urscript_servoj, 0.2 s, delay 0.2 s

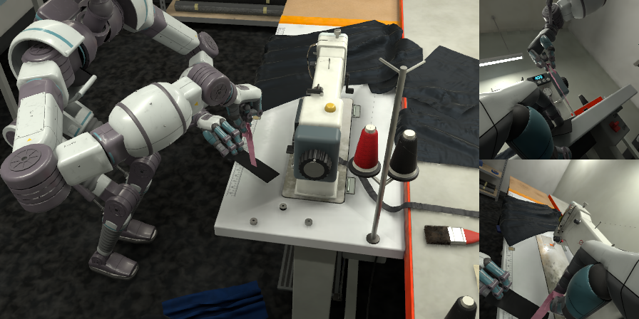R joints 128 66 -83 120 99 -55 -5, 660 -168 958, 5 8 -100, 51 86 10, 0, tips 21 43 154, 25 64 155, 9 56 79. L joints 61 43 -72 132 -52 -46 84, 573 -67 750, 70 -44 -56, -47 30 -83, 39, tips 22 -29 153, 30 -88 155, 6 -90 154. Torso joints 288. Base. Camera 1013 -1305 1881, -24 71 -66, 96 28 -5
servoj([2.2328, 1.1462, -1.4471, 2.0951, 1.7256, -0.9577, -0.0958]) # right
rq_move(255) # right
set_thumb([0.021, 0.043, 0.154]) # right
set_index([0.025, 0.064, 0.155]) # right
set_middle([0.009, 0.056, 0.079]) # right
servoj([1.0577, 0.7473, -1.2602, 2.3082, -0.9052, -0.8085, 1.4644]) # left
rq_move(171) # left
set_thumb([0.022, -0.029, 0.153]) # left
set_index([0.030, -0.088, 0.155]) # left
set_middle([0.006, -0.090, 0.154]) # left
set_torso([0.288])
set_base([0.000, 0.000, 0.0000])

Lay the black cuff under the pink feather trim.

set_thumb([0.022, 0.057, 0.150]) # right
set_index([0.027, 0.052, 0.151]) # right
servoj([1.0107, 0.7388, -1.2324, 2.2832, -1.0587, -0.7721, 1.5621]) # left
rq_move(187) # left
set_thumb([0.022, -0.033, 0.153]) # left
set_index([0.030, -0.081, 0.155]) # left
set_middle([0.006, -0.089, 0.154]) # left
